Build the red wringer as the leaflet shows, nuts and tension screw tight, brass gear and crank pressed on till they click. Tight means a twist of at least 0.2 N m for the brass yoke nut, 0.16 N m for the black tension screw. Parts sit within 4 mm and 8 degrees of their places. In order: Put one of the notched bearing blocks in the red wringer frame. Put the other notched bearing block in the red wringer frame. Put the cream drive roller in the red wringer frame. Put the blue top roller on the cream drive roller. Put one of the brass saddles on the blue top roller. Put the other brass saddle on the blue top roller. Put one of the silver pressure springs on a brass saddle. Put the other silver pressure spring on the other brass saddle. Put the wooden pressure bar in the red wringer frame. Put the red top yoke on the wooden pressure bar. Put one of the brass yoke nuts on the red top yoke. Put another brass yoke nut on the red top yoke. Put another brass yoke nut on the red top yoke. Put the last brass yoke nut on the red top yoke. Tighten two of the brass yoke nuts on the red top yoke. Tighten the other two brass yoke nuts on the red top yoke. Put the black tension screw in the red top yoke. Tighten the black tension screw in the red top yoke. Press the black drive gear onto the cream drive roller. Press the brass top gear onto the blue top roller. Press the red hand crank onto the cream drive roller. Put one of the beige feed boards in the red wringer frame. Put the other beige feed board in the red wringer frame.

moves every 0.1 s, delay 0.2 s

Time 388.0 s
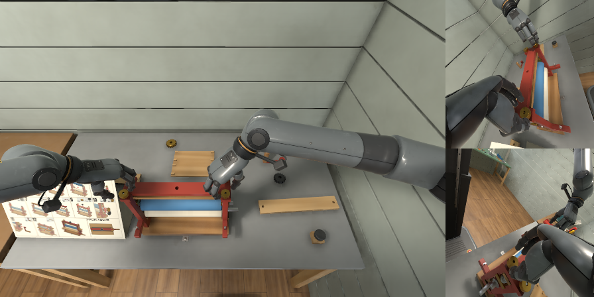C551 R502634323500600500414500450035t517521624i526573625m506573625r487540567e597572296 L428635323499600499423499436036t517480623i526428624m506427624r487460567e374537243 E500550

R500500500500479499500 L502501498500480499500e498508490
R499500500500479500500 L502501499501479500500
R500500500500478500500 L501501500501478500500
R500500501500469499500 L502500501501469500500
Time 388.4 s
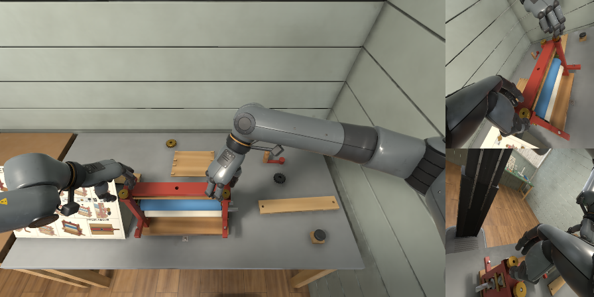C551 R502634323500600500435500424035t517521624i526573625m506573625r487540567e589572301 L429635322500600499447499415036t517480623i526428624m506427624r487460567e374540239 E500550

R500501501500457499500e463495518 L502500502500458500500
R499500500500452500500 L500500502500452500500e504568490
R498500500500452500500 L500500502500453500500
R499500501500460499500e470491510 L502500501500461500500
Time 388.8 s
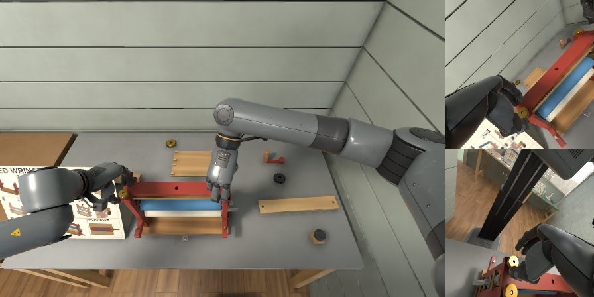C551 R502634324500600500474500403035t517521624i526573625m506573625r487540567e579571306 L429635323500600499488499401036t516480623i526428624m506427624r487460567e372554234 E500550

R500500501500471499500e478484509 L503501501500472501500
R501504500501484500500 L503505500500485501500
R501509500 L502509500500495501500
R500511499 L501511500
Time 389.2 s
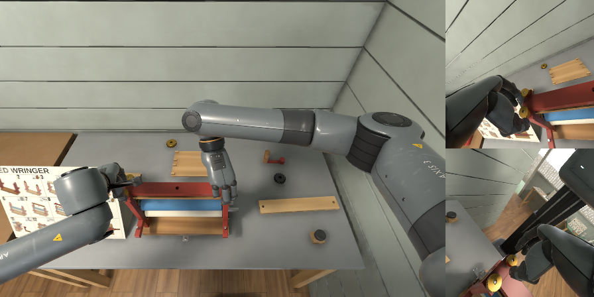C551 R502634324500600499534499406035t517521624i526573625m506573625r487540567e567567310 L430635323501600500546500411036t516480623i526428624m506427624r487460567e378578236 E500550

R499510499 L500510500
R500506500 L500507500
hold
hold
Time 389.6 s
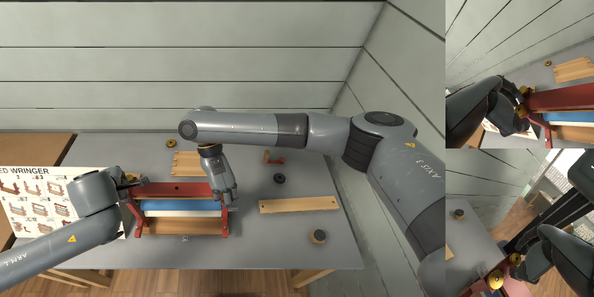C551 R502639324500600500538500407035t517521624i526573625m506573625r487540567e566568310 L430640323500600500550500413036t516480623i526428624m506427624r487460567e379582236 E500550

Rt500503500i500498500m500498500 Lt500498500i500501500m500502500
Rt500508500i499492500m500492500 Lt500492500i499506500m500507500
Rt500504500i500496500m500497500 Lt500489500i499510500m500511500
Rt501510498i500495499m500495499r500500498 Lt500499500i500499500m500500499
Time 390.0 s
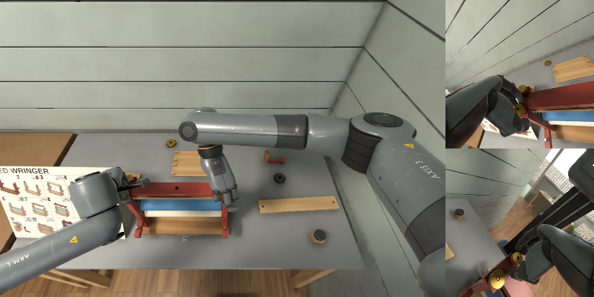C551 R502639324500600500538500407033t517522624i526572625m506572625r487540567e566568310 L430640323500600500550500413034t517479623i526428624m506428624r487460567e379582236 E500550

Rt500502500i500497500m500497500r500500499 Lt501495498i500499499m500502498r500500498
R500500499t500503500i500495500m500495500r500501500 Lt502488496i500502499m500505497r500500497
Rt499497500i500501500m500496500r500500501 Lt502480493i499508497m500510496
Rt500505499i500498499m500498499 Li499508499r500500497
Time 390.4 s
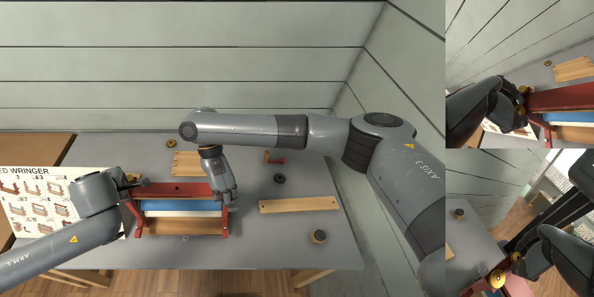C551 R502639324500600500538500407021t517529623i525567624m506566624r487540566e566568310 L430640323500600500550500413026t517473623i526431624m506430624r487460567e380582236 E500550

Rt501515495i500494497m500495497r500500497 Lt501484495i499508498m500514496r500500497
Rt503524492i499488497m500491496 Lt501487496i500506499m500513496
Rt503523492i499488497m500491496 Lt500492498i500503499m500511497r500500497
Rt502516495i499490498m500494498r500500497 Lm500510497
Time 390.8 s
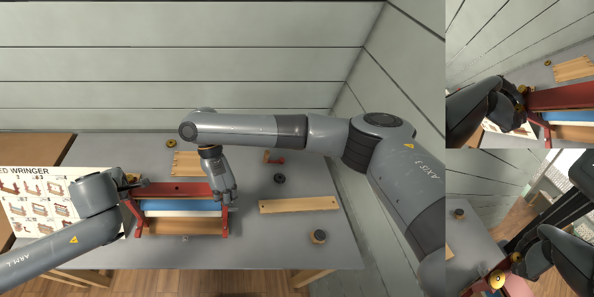C551 R502639324500600500538500407018t517529623i525565624m506562624r487540566e566568310 L430640323500600500550500413015t518465621i525436623m506431624r487460563e380582236 E500550

R501500499500501500500t502514496i499491498m500496499r500500497 L500500499500501500500t500491497r500500497
R501500499500510500500t502515496e505498500 L500500498500509500500t501489497i500504500m500511497r500499497
R501500499500521500500r500500497 L500500498500519500500
R501500499500535500500t503518494i499490497m500494497 L500500498499532500500t500488496i500505499e484454493
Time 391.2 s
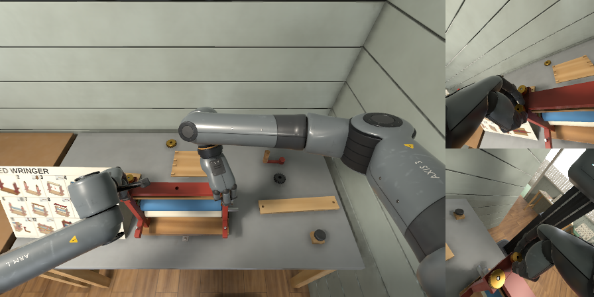C551 R502639324500600500535500406016t516530623i525565624m506561623r487541561e567568310 L430640323500600500548500412016t518466622i525437623m506432624r487460559e379580235 E500550

R501501499500546500500t504520494m500493497r500501497 L500500498499543500500t500485495i500506498m500512496r500499499
R501501499500551500500t504522492i499489496e540504486 L500500497500548500500t500483494i499507498m500513496
R501500498500551501500r500501498 L500500497500548499500t500481493m500513495r500499499
R501500498500541501500r500501498 L500500499500538499500t500480493i499508498m500514495
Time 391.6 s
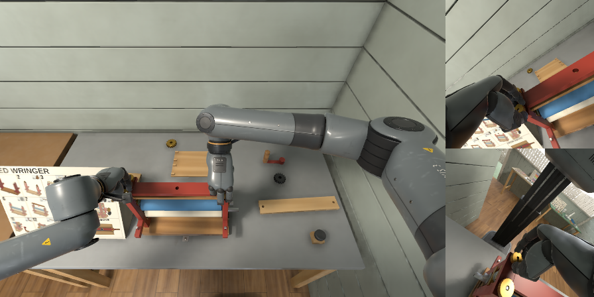C551 R502639324501600500478500402016t516530623i525564624m506561623r487541558e580570306 L430640323499600499496499400015t518466622i525438623m506433624r487458557e373557235 E500550

R501500498499530501500i499490497 L499499500500527499500
R500500497500525501500e521498489 L499499500500523499500
R500500497500524500500 L499499501500521500500
R500500497500523500500 L498499501501520500500
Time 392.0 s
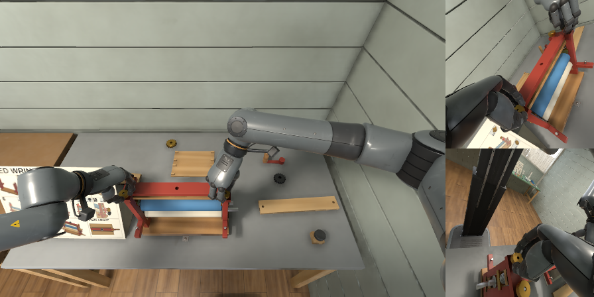C551 R502639324500600500432500427016t515530623i525564624m506561623r486542556e590571301 L429641322500600499449499414013t518466622i525439623m506433624r486458556e373544240 E500550

R500500497500522501500t506521493 L498499502501520500500
R500500497500521501500 L499499502500520501500
R499501498500521500500e513496491 L499499502500521501500
R499501498500522500500 L499499502500521500500
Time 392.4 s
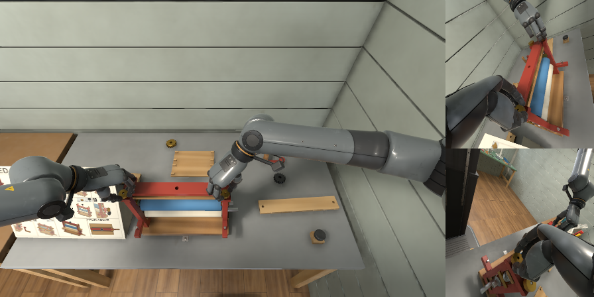C551 R502639324500600500409500459016t515530623i525564624m506561623r486542556e599569295 L428640322500600500422500437013t519466622i525439624m506434625r486458556e374540246 E500550

R500501498500528500500t505520494i499490497 L499500503499527500500
R500502497500537500500m500494498 L500500503499535500500t499482493i500505498
R499502497500542500500t505519494 L500499503500540500500e502525522
R498502497500545500500i499490497 L501500503500543500500
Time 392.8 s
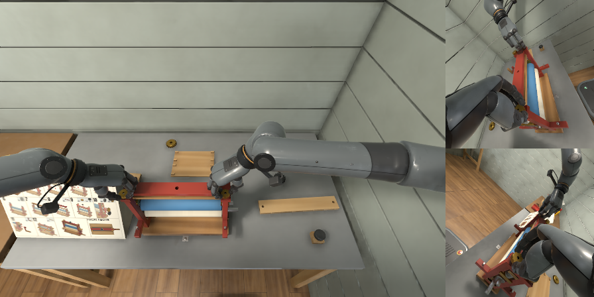C550 R503639324501600500400501498016t516531623i525564624m506561623r486542556e606569290 L428641322500600500404500470013t519466622i525439624m506434625r486458556e374546251 E500550

R498502497500547501500t505519494i499491497m500495498 L501500503500545500500
R498502498501549501500 L502499502499546500500t498481492i500506498
R498502498501551500500 L502500502499548501500
R498502499500553500500 L503499501499549501500t497479492e516518534
